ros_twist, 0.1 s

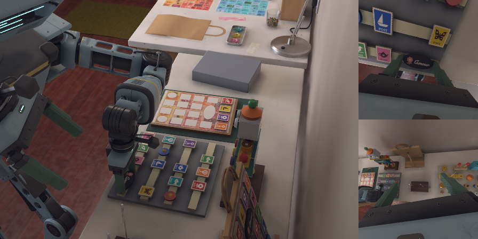R 610 -209 452, 54 36 -76, 50 -87 -5, 110. L 448 111 33, 0 0 -100, 29 -96 0, 77. Base. Camera 1055 -569 951, -42 66 -62, 85 53 -1

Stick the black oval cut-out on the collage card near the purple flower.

right_twist: {linear: {x: 0.000, y: 0.000, z: 0.000}, angular: {x: 0.00, y: 0.00, z: 0.00}}
right_gripper: {position: 0.110}
left_twist: {linear: {x: 0.001, y: 0.000, z: 0.052}, angular: {x: 0.00, y: 0.00, z: 0.00}}
left_gripper: {position: 0.072}
cmd_vel: {linear: {x: 0.000, y: 0.000}, angular: {z: 0.00}}
